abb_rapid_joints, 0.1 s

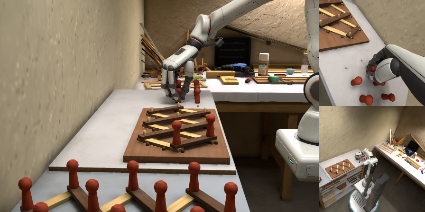R joints 33 6 112 27 60 -103, 548 -162 41, 0 0 -100, 87 50 0, 9, tips 22 50 177, 34 80 179, 9 81 178, -14 57 94, -30 56 84. Torso joints 401. Base. Camera 543 1243 363, 5 -97 -25, -100 -5 -1
MoveAbsJ [32.8,5.5,112.4,26.8,60.3,-103.3], vmax, fine, tool0;
g_MoveTo 8.7;
Set_thumb [21.6,50.2,176.9];
Set_index [34.1,79.7,178.5];
Set_middle [9.3,80.6,177.9];
Set_ring [-14.4,57.0,93.8];
Set_little [-30.2,55.9,84.3];
Set_torso [401.5];
Set_base [0.0,0.0,0.0];

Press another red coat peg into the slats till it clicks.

g_MoveTo 0.0;
Set_thumb [23.6,74.2,167.9];
Set_index [31.1,66.7,173.5];
Set_middle [8.3,67.6,171.9];
Set_ring [-14.4,57.0,89.8];
Set_little [-29.2,55.9,80.3];
Set_base [-0.1,0.0,0.0];
